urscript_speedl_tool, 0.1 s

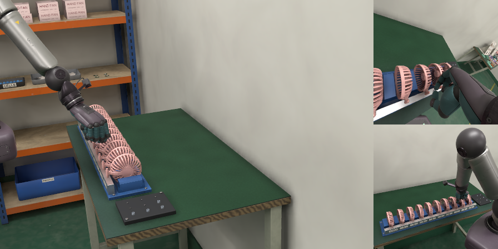R -310 523 1376, -2 100 3, 89 3 -45, 0, tips 17 36 106, 19 53 108, 6 44 68, -9 41 61, -21 39 55. Base. Camera 1408, -2 32 95, 100 5 0

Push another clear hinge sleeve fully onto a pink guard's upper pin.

speedl(in_tool([0.163, -0.150, 0.034, 0.02, 0.01, 0.03]), a=5)
rq_move(255)
set_thumb([0.000, 0.000, 0.000])
set_index([0.000, 0.000, 0.000])
set_middle([0.000, 0.000, 0.000])
set_ring([0.000, 0.000, 0.000])
set_little([0.000, 0.000, 0.000])
set_base([0.000, 0.000, 0.00])
